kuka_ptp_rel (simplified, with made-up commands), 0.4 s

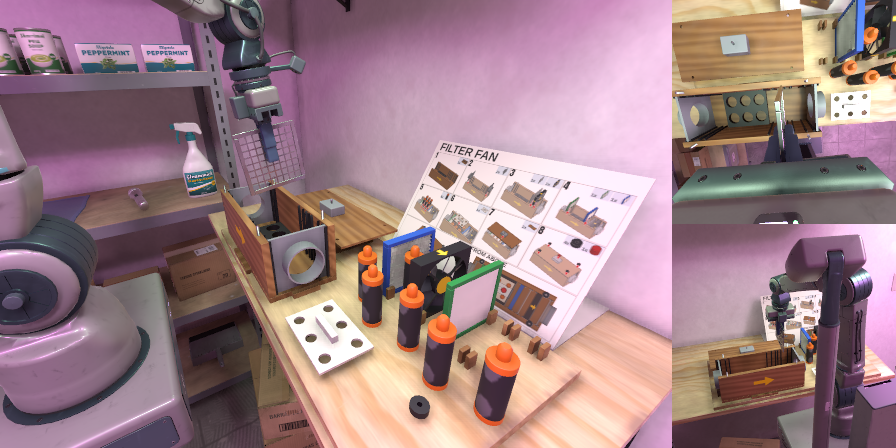R joints 3 -5 22 116 -1 61 22, 416 122 287, 13 0 -99, -4 -100 0, 3. Torso joints 591. Base. Camera 210 -458 416, 46 78 -42, 85 -53 -4

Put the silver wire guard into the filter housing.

PTP_REL {A1 -0.22, A2 1.41, A3 0.28, A4 3.15, A5 -0.74, A6 -4.42, A7 0.95}
GRIP(0.5)
